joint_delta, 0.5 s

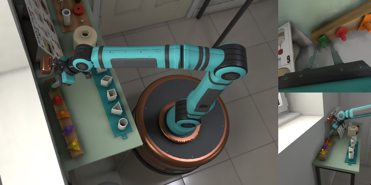R joints 48 -2 109 12 40 -20, 542 -489 118, 47 -32 -82, 57 82 0, 40. Camera 823 25 1401, -37 -17 -91, -70 69 16

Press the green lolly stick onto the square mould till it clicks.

R496519520502461501500
